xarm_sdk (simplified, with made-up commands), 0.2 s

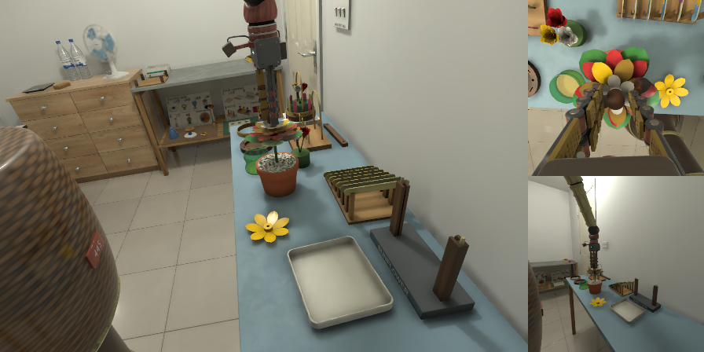R 580 295 230, 0 0 -100, 0 -100 0, 36. Camera 440 -386 489, 12 84 -54, 97 -22 -12
arm.set_servo_cartesian([579.8, 294.6, 230.0, -180.0, 0.2, -0.2])
arm.set_gripper_position(229)

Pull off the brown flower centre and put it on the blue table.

arm.set_servo_cartesian([580.3, 295.2, 230.1, -180.0, 0.2, 0.3])
arm.set_gripper_position(101)
